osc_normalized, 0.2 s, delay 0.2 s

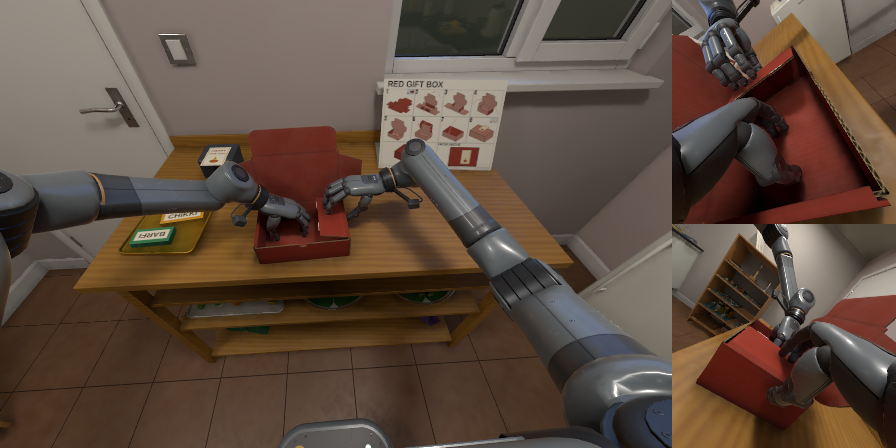R 613 -52 931, -2 53 -85, -4 85 53, 52, tips 17 13 124, 27 81 125, 6 82 125, -16 81 121. L 599 90 868, -1 0 -100, -23 97 0, 58, tips 17 -10 123, 27 -85 124, 6 -83 124, -16 -86 121. Base. Head -4 47. Camera 125 -7 1405, 68 -5 -73, -7 -100 0

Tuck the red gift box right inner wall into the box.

[0.003, 0.003, -0.015, -0.071, 0.001, 0.000, 0.83, 0.004, 0.065, -0.019, -0.001, -0.037, -0.009, 0.000, -0.019, -0.006, 0.002, -0.019, 0.000, 0.000, 0.000, 0.000, 0.000, 0.000, 0.000, -0.23, 0.000, 0.000, 0.000, 0.000, -0.007, 0.006, 0.000, 0.000, 0.000, 0.000, 0.000, 0.000, 0.000, 0.000, -0.001, 0.000, 0.000]
